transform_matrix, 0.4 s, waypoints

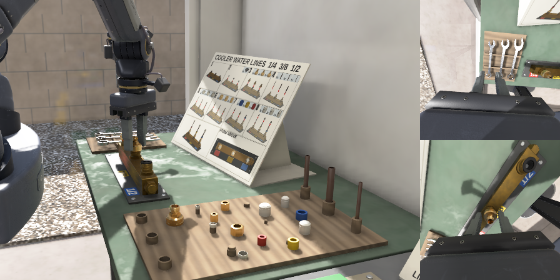R 381 156 858, 0 0 -100, -77 -64 0, 37. L 409 492 950, 0 0 -100, 0 -100 0, 24. Base. Camera 195 -843 1131, 34 91 -26, 94 -35 1
right matrix: 0.638 -0.770 -0.004 0.381 -0.770 -0.638 0.001 0.156 -0.003 0.003 -1.000 0.858; gripper: 0.037
left matrix: 1.000 -0.001 -0.004 0.409 -0.001 -1.000 -0.003 0.492 -0.004 0.003 -1.000 0.950; gripper: 0.024
base: 0.000 0.000 0.000

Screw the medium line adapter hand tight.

right matrix: 1.000 0.021 -0.003 0.381 0.021 -1.000 -0.004 0.155 -0.004 0.004 -1.000 0.858
left matrix: 1.000 0.000 -0.001 0.409 0.000 -1.000 0.000 0.492 -0.001 0.000 -1.000 0.950
